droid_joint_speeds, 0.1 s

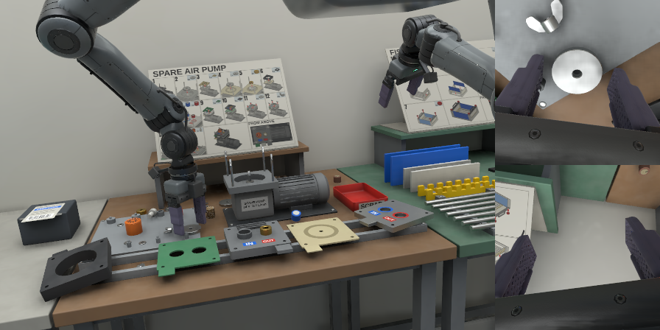R joints -19 2 4 137 -1 -81 -15, 416 -288 1135, 60 -8 -79, -17 96 -23, 94. L joints 55 57 -106 97 -45 -23 -16, 331 337 884, 0 0 -100, 66 -75 0, 68. Torso joints 643. Base. Camera -651 367 1268, 95 -18 -24, -21 -97 -9

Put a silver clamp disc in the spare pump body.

[0.00, -0.01, 0.01, 0.00, 0.00, 0.00, -0.01, 0.00, -0.01, -0.03, 0.00, -0.02, 0.01, 0.00, 0.00, 0.28, 0.000, 0.000, 0.000, 0.00]
